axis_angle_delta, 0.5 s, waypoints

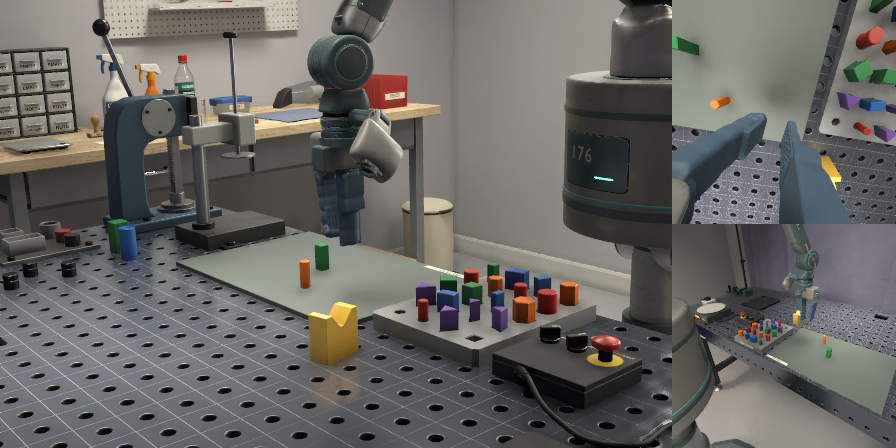R 621 2 113, 0 2 -100, -12 99 2, 23. Base. Camera 1148 1090 425, -41 -88 -24, -90 43 -4

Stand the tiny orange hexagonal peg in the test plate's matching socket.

position: 2.2 -8.8 -1.2; rotation: -0.04 0.00 -1.00 20.3
base: 0.0 0.0 0.0
